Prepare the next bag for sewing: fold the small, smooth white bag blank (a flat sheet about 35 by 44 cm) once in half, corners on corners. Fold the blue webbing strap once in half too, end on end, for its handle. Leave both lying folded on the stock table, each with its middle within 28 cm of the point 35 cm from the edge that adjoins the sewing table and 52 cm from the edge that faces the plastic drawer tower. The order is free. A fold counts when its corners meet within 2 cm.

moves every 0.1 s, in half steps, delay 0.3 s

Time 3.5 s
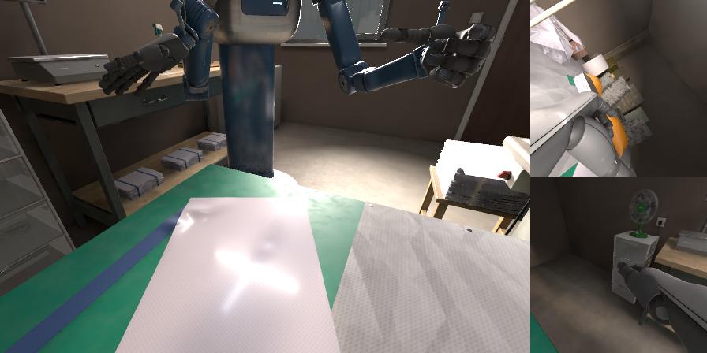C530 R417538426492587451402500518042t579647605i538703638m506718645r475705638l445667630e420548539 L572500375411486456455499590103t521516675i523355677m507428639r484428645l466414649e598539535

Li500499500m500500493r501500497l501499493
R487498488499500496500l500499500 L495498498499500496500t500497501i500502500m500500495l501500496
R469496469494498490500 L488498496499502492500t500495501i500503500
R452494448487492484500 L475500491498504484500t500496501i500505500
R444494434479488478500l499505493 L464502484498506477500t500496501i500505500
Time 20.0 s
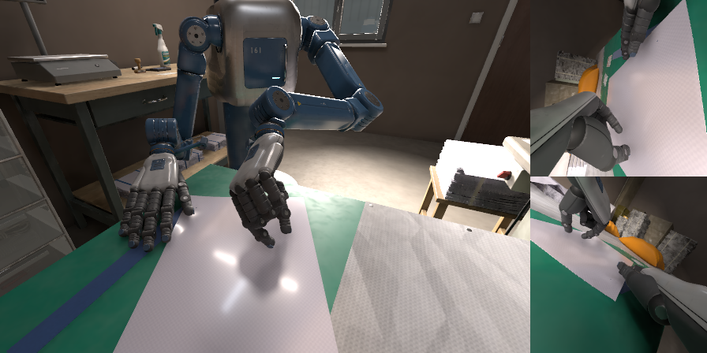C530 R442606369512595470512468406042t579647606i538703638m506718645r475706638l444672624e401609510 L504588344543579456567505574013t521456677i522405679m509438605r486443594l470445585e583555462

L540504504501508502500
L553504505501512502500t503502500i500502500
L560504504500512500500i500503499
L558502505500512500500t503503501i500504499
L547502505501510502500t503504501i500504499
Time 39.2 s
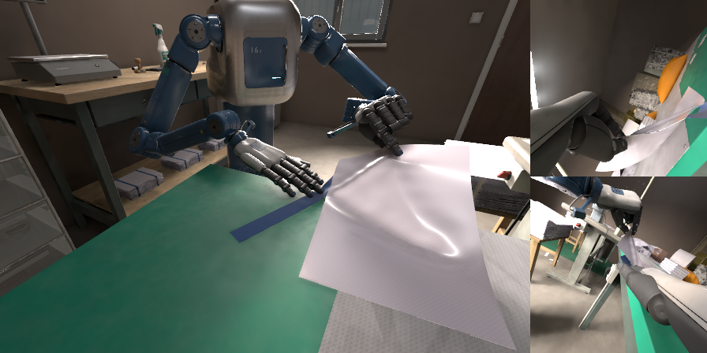C530 R512606409529595489576470442042t579647606i538703638m506719644r476706638l443674621e379594482 L578561385529545416536577553000t521443677i524427678m509436589r486439580l469441572e644566537

Rm500486514r496489511
hold
Rr495489511 L504496500t503470489
hold
hold
hold
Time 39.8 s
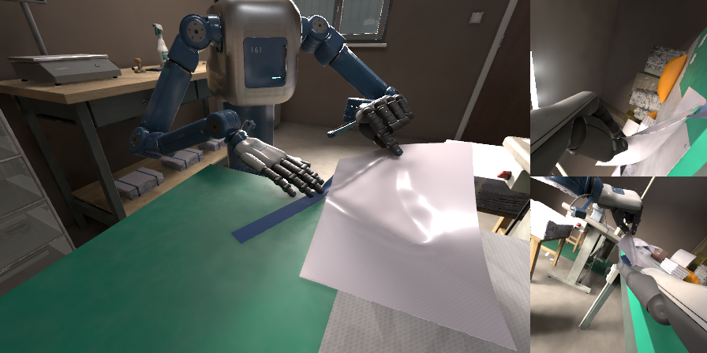C530 R512606409529595489576470442042t579647606i538703638m506718644r476706638l443674621e379594482 L578561385529545416536577553000t521444677i524428678m509436589r486439580l469441572e645566537

hold
Rr495489511 L504494500
L508492499
L511488500
L515486500
Rr494489511 L515484500
Rm499485515 L517484500
L517482500
L517482500
L514484499
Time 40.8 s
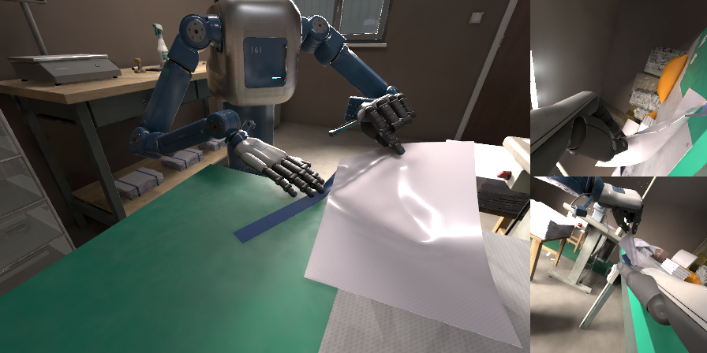C530 R512606409529595490577471443042t579647606i538703638m508718644r476706638l443674621e379593481 L579560385528546416535577554000t521444677i524428678m509436589r486439580l469441572e646565538

Rm496484516
Rr495488512
Rm495484517
hold
Rm495483517
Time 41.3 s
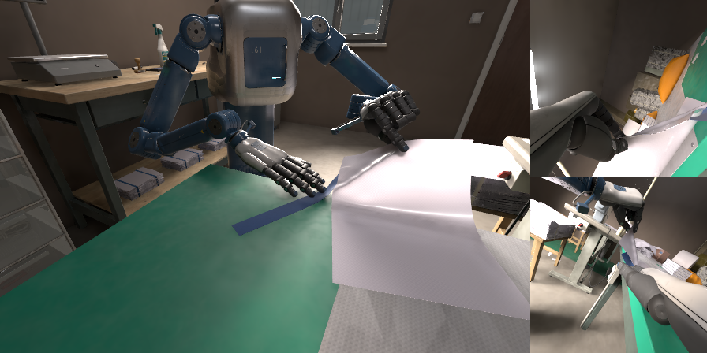C530 R512606409529595490577471443042t579647606i538703638m508719644r474706638l443674621e379593481 L581559385528546416535577553000t521444677i524428678m509436589r486439580l469441572e647564538

Rr496488512
hold
Rm495483516r497489511
hold
R492524501m494483516 L504498500
R492522501 L494510500
R494518500m494483515 L485520500e488514492
R494512500r498489511 L482526498
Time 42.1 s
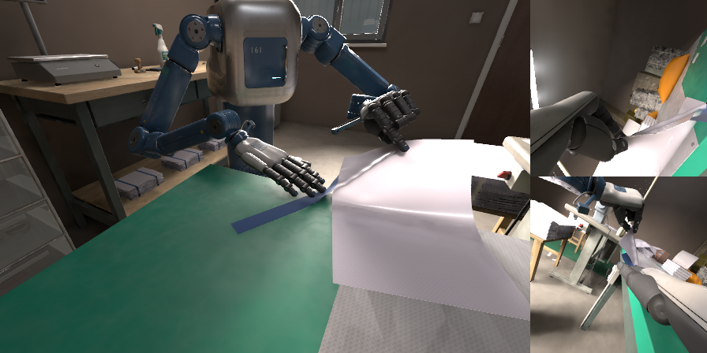C530 R512606409529595490577470444042t579647606i538703638m507718645r474705639l443674621e379593481 L581559385529546416535577553000t521444677i524428678m509436589r486439580l469441572e647564538

R492510497m495486513r499490510 L481524495
R487512488m495485513r500492508 L478514487
R479516478m496486512r501493507 L476504477
R468520468m496488511r501495506 L472500468
R461520462r501496504 L468498463
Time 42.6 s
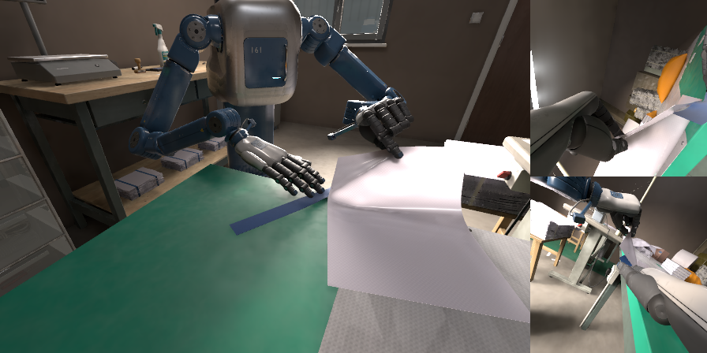C530 R512604409528595490577471443040t579647606i538703638m506714649r472703642l443674621e379593480 L578563385529545416535577553000t521444677i524428678m509436589r486439580l469441572e644567538

R460520458m495489510r501496504 L466498462
R463520461m495490510r501496503 L468498463e475508454
R468520468m495491509r500497503 L473498470
R476518477m495492509r500497503 L481496479500500500500
Rm495493508r500497504
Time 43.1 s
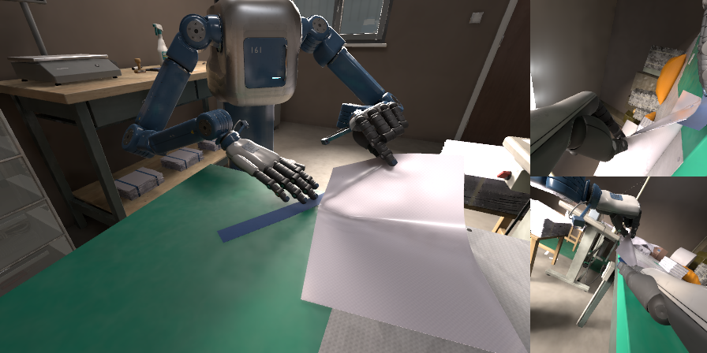C530 R506604401528595491577472442040t579647606i538703638m506714649r474703642l443674621e375589477 L571564377529545416536577553000t521444677i524428678m509436589r486439580l469441572e637572528

R493516498m495492508r500497504
Rm496492508 L501498502
Rm496493507r500496504
Rm496492508
L500498500
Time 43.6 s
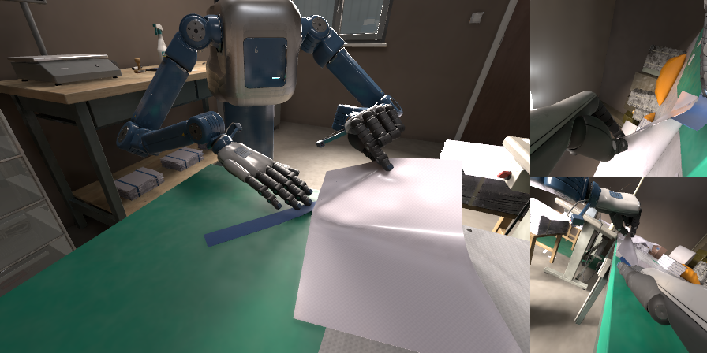C530 R501605396528596492576473442041t579647606i538703638m506717646r475705639l443674621e372587476 L567564372529545416536576554000t521444677i524428678m509436589r486439580l469441572e634572523

Rm496492508
hold
L499500503
R496508501 L502508510498500501500
R496500501 L506518521494500502500
R498494501r499495505 L512532530491500504500
R498490501m497493507 L513542533489500504500
R498488501 L511550534488500507500e480538557
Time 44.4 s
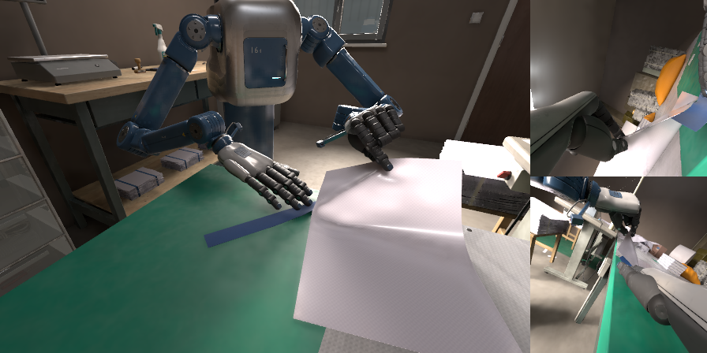C530 R501604396527596492576473441042t579647606i538703638m506717645r475706638l443674621e372587475 L567565372529545416535577553000t521444677i524428678m509436589r486439580l469441572e634573523

R498490501m499496504r501499502 L510552531488500507500
R500492500m500498503r501500500 L507544523491500504500
Rm500499501r501503497 L504534516494498502500
Rm501500500r500503496 L501518508496498501500
R499500503m501501499r500503497
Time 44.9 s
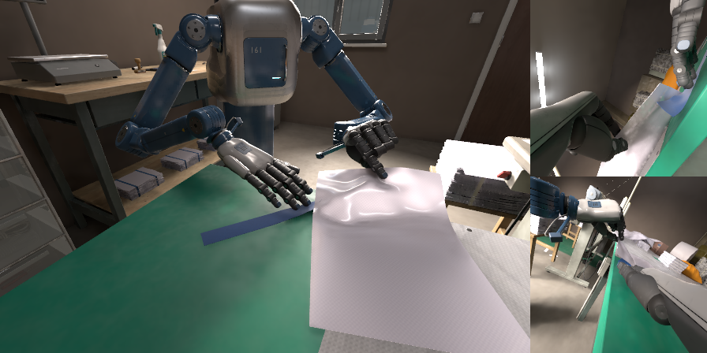C530 R501602396525597495577477440040t579647606i538703638m503713649r474702642l443674621e373586472 L569575380527539412532583546000t521444678i524428678m509436589r486439580l469441572e631581537

R499500503m501501499
Rm502501498
Rm502501498
Rm502502498
hold
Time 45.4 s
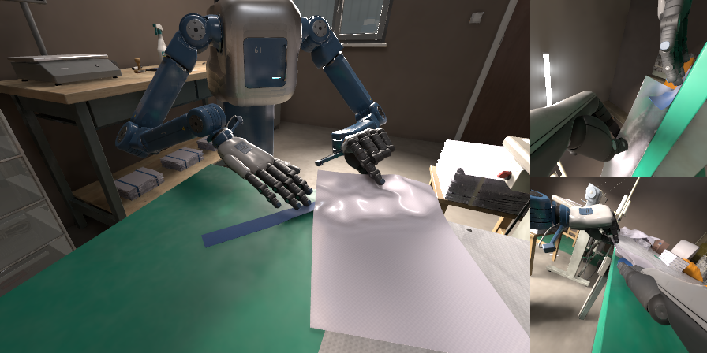C530 R501601396524597496577478439041t579647606i538703638m504715648r475706639l443674621e374586471 L570580381527536411530585544000t521445678i524428678m509436589r486439580l469441572e628585541

R498500501m500501499
hold
hold
L501500502
hold
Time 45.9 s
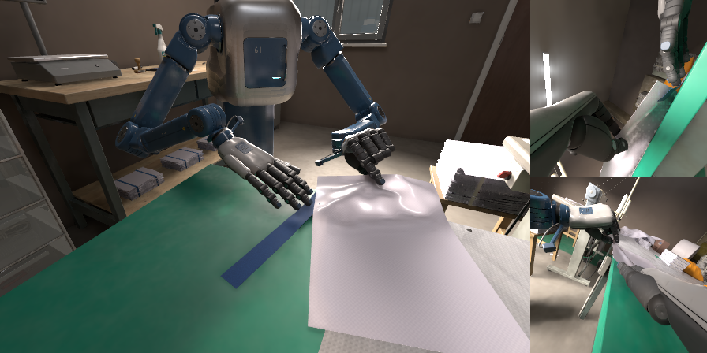C530 R501601396524597496577479439042t579647606i538703638m507717645r475706639l443674621e374586471 L570580381527536411530585544000t521445678i524428678m509436589r486439580l469441572e628585541

hold
hold
R508492510494504502500
R516488519487508505500
R524494523485510506500
R522504517489508504500
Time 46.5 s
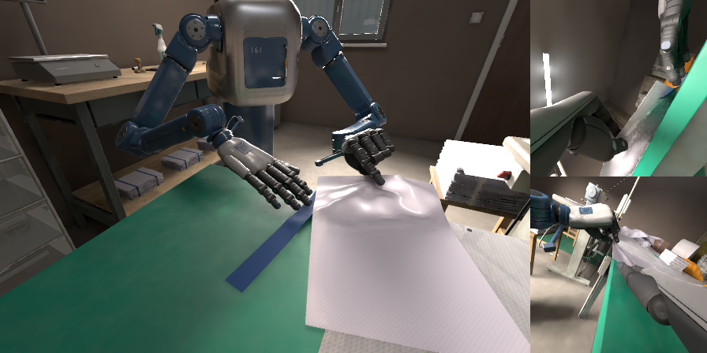C530 R501602396524597496577479439042t579647606i538703638m506717645r475706639l443674621e374586471 L570580381527536411530585544000t521445678i524428678m509436589r486439580l469441572e628585541

R516514509494504502500
R508518503
R502522499
R498526501
R499534503m500499501
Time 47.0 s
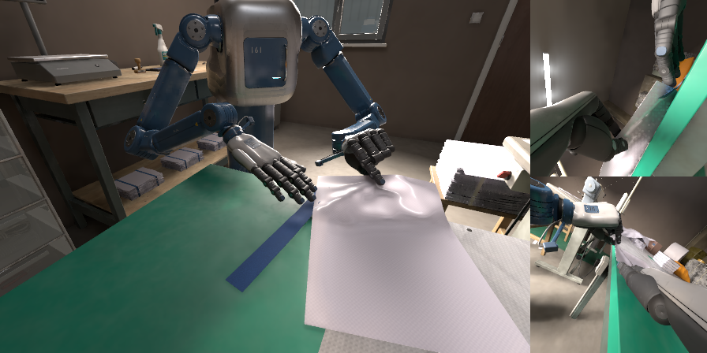C530 R505602399520597486573476436042t579647606i538703638m506717645r475706639l443674621e379591475 L570580382527537411530585544000t521445678i524428678m509436589r486439580l469441572e628585541

R499540503m500497504r500499501 L499496503
R499546503m500496506 L494484502504500499500
R497546503m500494509r500496505 L487468501509500494500
R497540503i501495506m500493509r500494507 L478448500513500490500
Ri501493508m500489513r500492510l500499502 L468438502517500489500e532456444
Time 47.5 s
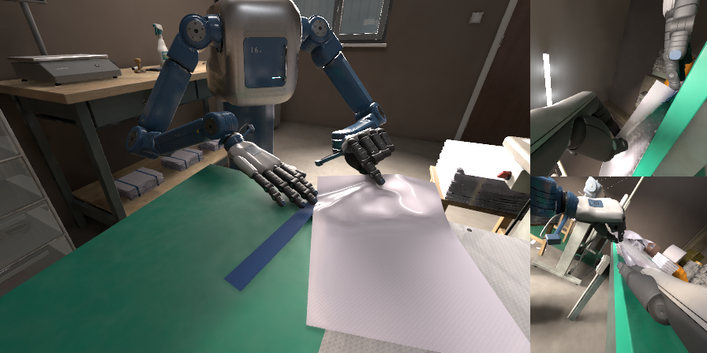C530 R506607399523596483572472437046t579647606i538706635m506722639r475709634l443674621e378592479 L570580382527536411530585544000t521445678i524428678m509436589r486439580l469441572e628585541

Ri501492510m500488514r500490512l500499502 L458436504521500487500e531450432
Ri501491511m500487515r500489512 L450440505521500487500e522452425
Ri501491511m500486516r500489513 L444446505521502487500
R496530506517500515500i501490511m500486516r500488513 L442450506521502487500
Ri501490511m500485517r500488513l500501499 L448462505518500491500
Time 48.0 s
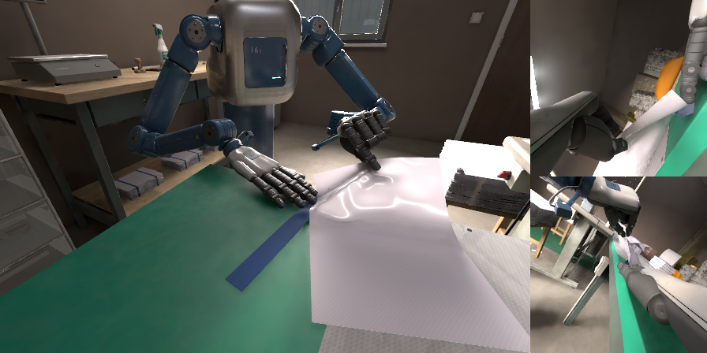C530 R506610398526594479571467438047t579647606i538708632m506724637r475711632l443674621e377593483 L564568382531544416537576553000t521444677i524428678m509436589r486439580l469441572e634577531

Ri501490512m500484517r500488514 L459476505515500494500
Ri501490511m500484517r500488513 L477490502
Ri501490511m500484517r500488513
Ri501490511m500484517r500488513
Rm500484517r500488512
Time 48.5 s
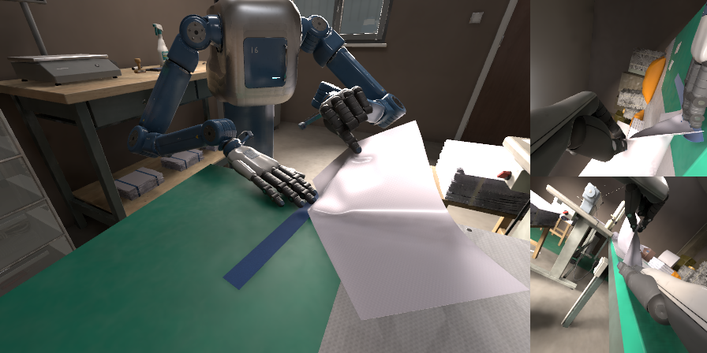C530 R506609398527594478571465439045t579647606i538706635m506721641r475708636l443675621e376593484 L552558384536553423544563564000t519444677i524428678m509436589r486439580l469441572e632570513

Rm501483517
Ri501490510r500488512
L502498499
Rm501483516
hold
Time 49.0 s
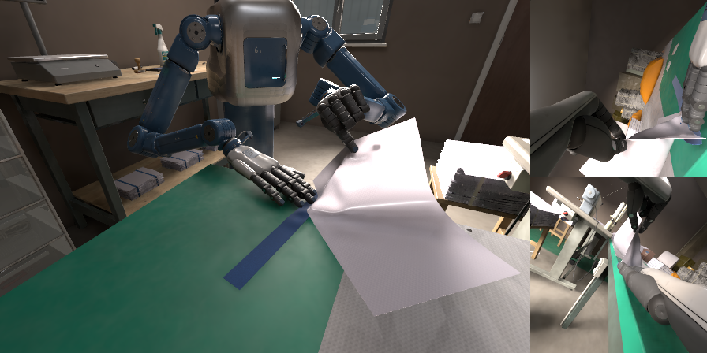C530 R506609398527593477571464439043t579647606i538704638m506719643r475706638l443675621e376593485 L551558384535554424544562565000t519444677i524428678m509436589r486439580l469441572e632569512

hold
Ri501492508m500483516
hold
Rm500483517r500490510
L503494501
L503490503
Ri502493508 L506488504
L507486506
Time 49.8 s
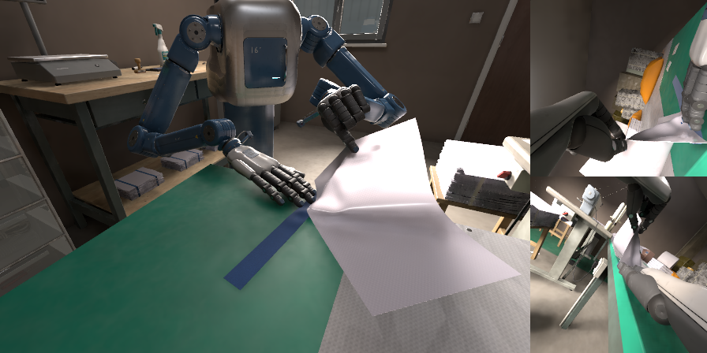C530 R506609398528593477571464439042t579647606i538703638m506718644r475705639l443675621e376593485 L551558384535554424544562565000t519444677i524428678m509436589r486439580l469441572e632569512

L509486505
Ri501493507r499491510 L507486506
L507490506
Rm499482518 L507486506
R497536503 L509484505
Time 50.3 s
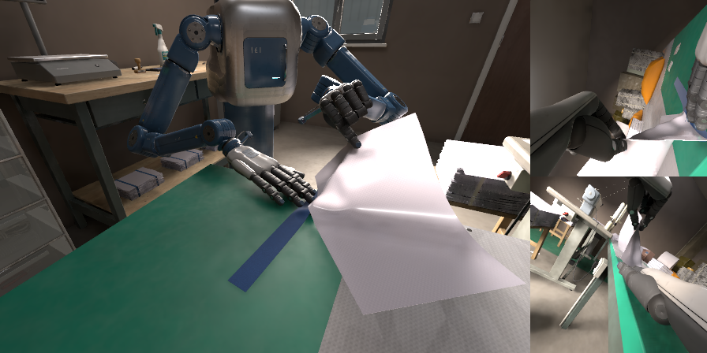C530 R506609398528593477571464439042t579647606i538703638m507718644r475705639l443675621e376593485 L552555385535554424544562565000t520444677i524428678m509436589r486439580l469441572e633568513

Rr499490509 L507484506
L509482505e512484497
Ri500494506 L509482505
Ri500495505 L509480505
Rm498481519r497491510 L509478507499500498500
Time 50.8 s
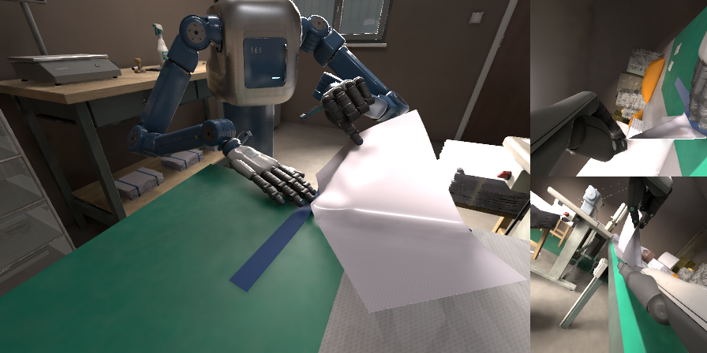C530 R506609398528593477571464440042t579647606i539702639m507719644r476705639l443675621e376593485 L553554386535554424544562565000t520444677i524428678m509436589r486439580l469441572e635567513

Rm497480519 L511476506
Rm496479520 L513476506
R500498500500500500500i501496505r497492508 L498502501500500500500
Rm493477522 L495506498
Ri500499501r500498502
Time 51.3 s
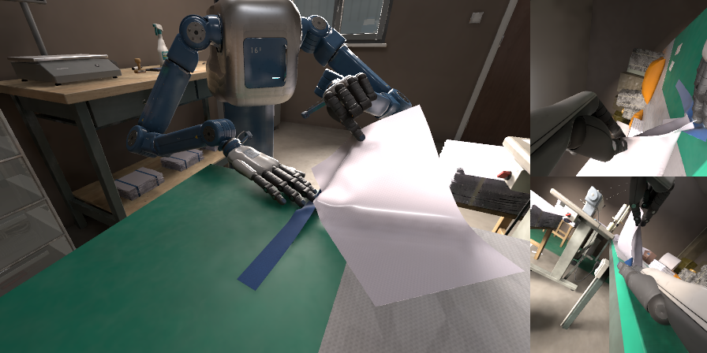C530 R506609398528593477572464441043t579647606i538702639m509720642r476705640l443675621e375593484 L555552386535554424545562565000t520444677i524428678m509436589r486439580l469441572e637564513

Ri500504496m497489509r501506493
Ri499505494m498490508r502508492
R499510503m498492507r501506493
Rm498489509r501503497
Ri500501499m498491508
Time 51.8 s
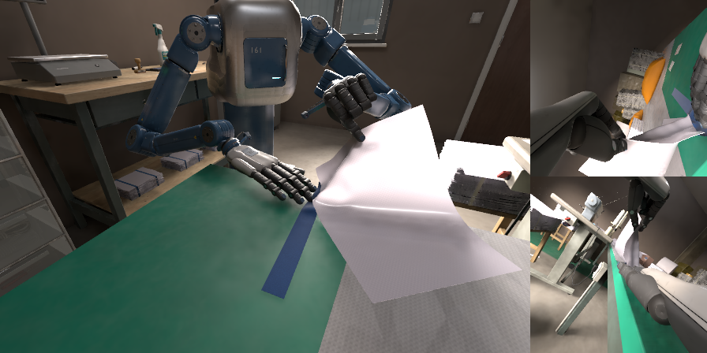C530 R507607398531591474572459443036t579647606i539701641m505709654r474701643l443675621e374593486 L555552386535554424545562565000t520444677i524428678m509436589r486439580l469441572e636565513

Rm498492507
Rm499493506
Rm499495505
Rm499496504
Rm499497503
Rm499498502
Rm499499501 L503498501t504473490i504525490
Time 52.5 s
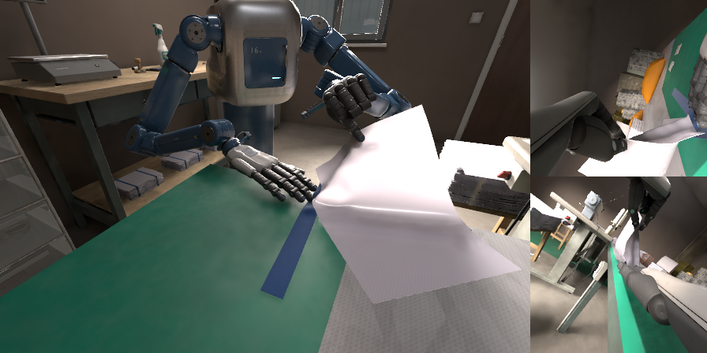C530 R506607398530592474572461442039t579647606i538704637m505712651r475706638l443675621e374593486 L554552386535554424545562565000t520444677i524428678m509436589r486439580l469441572e636565513

R504506505506502504500m500500501 L511504496498500501500t504477492i504521492
R510504509504504505500m500499501 L520510492t503479493i503519493
R517502515503506503500m501499501 L533520487498504501500t501480494i499516494
R520500518503506503500 L542522481497506499500t501481494i497515494
R523502521501506504500 L546526475497506499500t502482494i499514494
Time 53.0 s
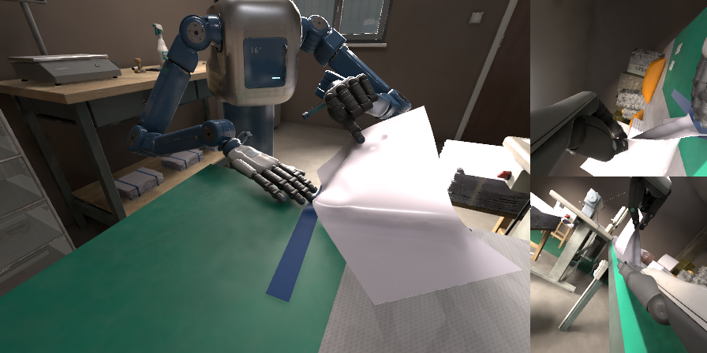C530 R507608399529593476571462441042t579647606i538704637m505717647r475706638l443675621e375593485 L556553385535554424545562564000t522445678i529429678m509436589r486439580l469441572e637565514

R523500521501508504500m501498502 L543526472t503484495i501515495e520490522
R523500521501508502500 L539528468498504501500i502515495e513492516
R523500521501508502500m502498502 L535526463496506501500i502515495e506496510
R523502521501506502500 L530528460496506501500t504485496e500504506
R525500520501506502500 L525528460496506500500i502513495e496508500
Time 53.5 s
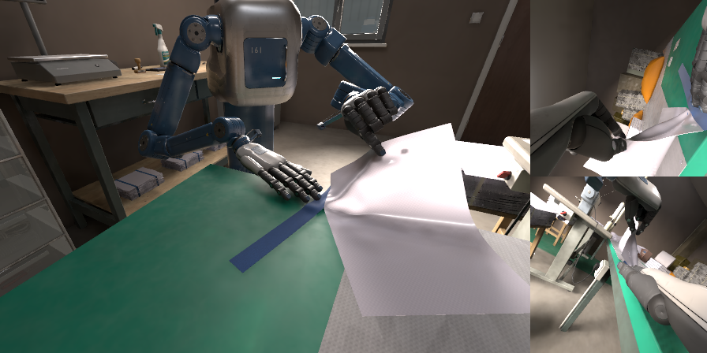C530 R512608403527593474568463436042t579647606i538704637m505717645r475706638l443675621e383599490 L566559379533553422547563562000t518444677i524426679m509436589r486439580l469441572e641563520

R519498516501506502500 L516524464
R516498513501506502500 L511518472497504499500
L503508486i502514495
R502500506 L500502496
hold
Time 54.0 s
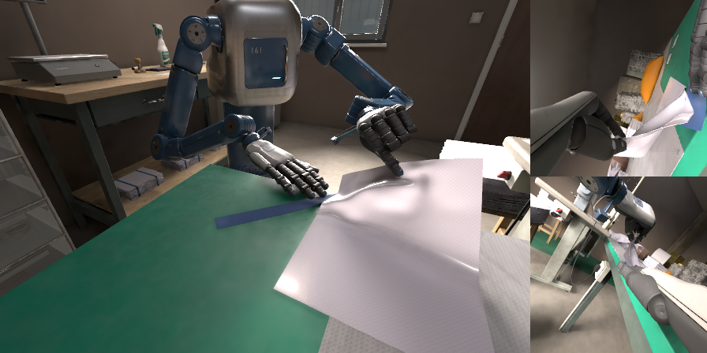C530 R518608407525593473563463432042t579647606i538704637m507717645r475706638l443675621e392604495 L572566369529551419550564558000t518444678i524426679m509436589r486439580l469441572e642563521

hold
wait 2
Rm500499502 L496498501
hold
L497496503
hold
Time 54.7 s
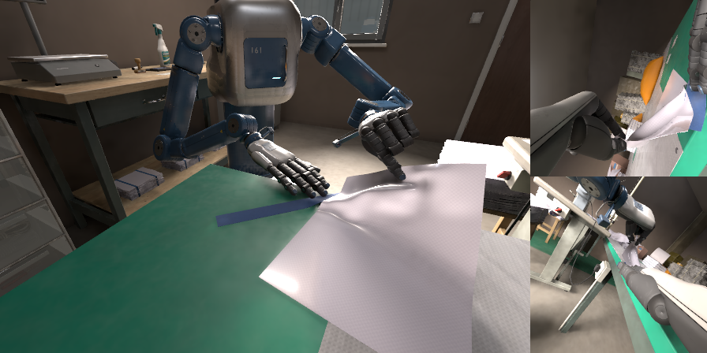C530 R518609408524593472563463432042t579647606i538704637m507718645r475706638l443675621e394605496 L573567367528551419550564558000t518444678i524426679m509436589r486439580l469441572e641564521

Rm499498502
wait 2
L498498501
hold
R500494500
R500484500
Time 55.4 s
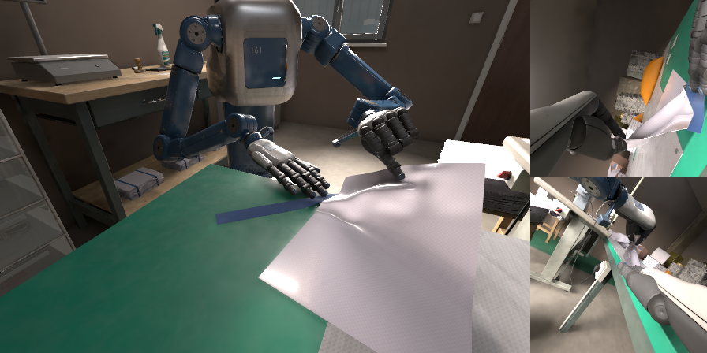C530 R518609408524593472563463432042t579647606i538704637m506718645r475706638l443675621e394605496 L572567367528551419550564558000t518444678i524426679m509436589r486439580l469441572e641564521

R497474503m500498501 L501494502502500499500
R493470505m500500499 L506488504504500499500
R480466510505504502500m500502498 L513470506507500497500
R466462511511510506500 L519454505512502493500
R450458505515516511500 L523438504516502492500
R440460489516520513500 L522436502516502492500e540406471
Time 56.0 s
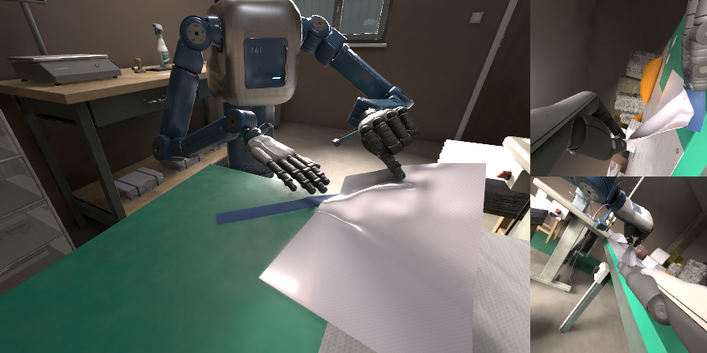C530 R518605408524593472563464432041t579647606i538704637m506716646r475706638l443675621e395605494 L573566367528552419551563558000t518444678i524426679m509436589r486439580l469441572e642562520

R436466474516520513500 L517434500516502492500
R437472460515518511500 L514434497516502492500
R447478459513514510500 L509432496514502492500
R461484466509510507500 L507432495514502492500
R477492479505506507500 L505440496513502495500t505486496
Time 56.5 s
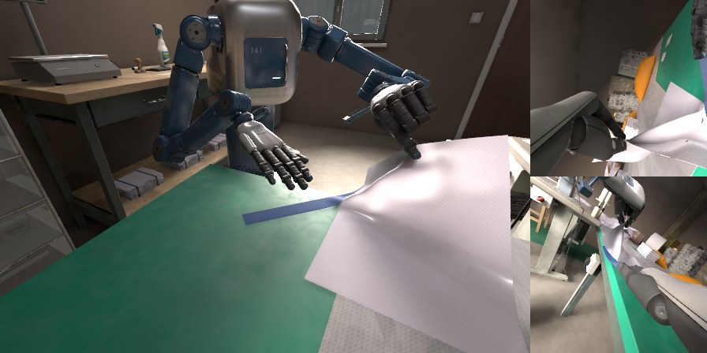C530 R505596408514597481555476420042t579647606i538704637m506718645r475706638l443675621e397604488 L578553368532558425556553564000t518443677i524426679m509436589r486439580l469441572e651543515

R487496490501502504500 L503452497509502496500
L499470498
L500486500502500499500
hold
hold
